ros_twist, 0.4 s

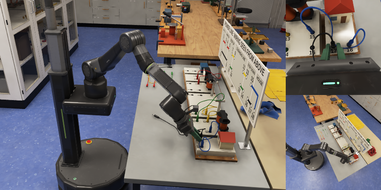R 664 -472 59, 67 -1 -74, -1 -100 0, 19. Base. Camera 452 -1514 854, -5 87 -49, 100 7 2

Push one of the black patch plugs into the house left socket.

twist: {linear: {x: 0.034, y: -0.002, z: 0.000}, angular: {x: 0.00, y: 0.01, z: 0.00}}
gripper: {position: 0.019}
cmd_vel: {linear: {x: 0.000, y: 0.000}, angular: {z: 0.000}}
